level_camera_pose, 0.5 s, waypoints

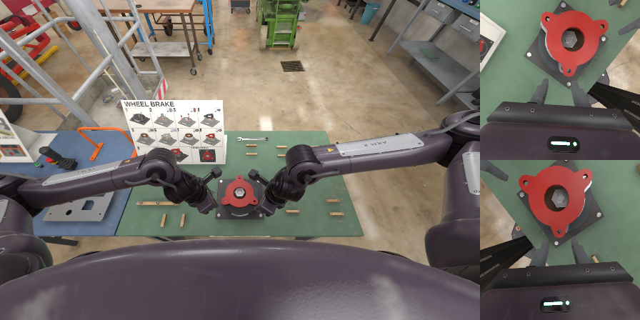R 78 594 196, -21 97 12, 50 0 87, 46. L -95 591 207, 26 95 18, 53 1 -85, 46. Base. Head 0 57. Camera 708, 0 84 54, 100 0 0
R520648299479597512550500587046 L476648302526595518553501415046 B500500500 E500500

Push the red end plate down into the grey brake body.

L480648299521597512550500413046
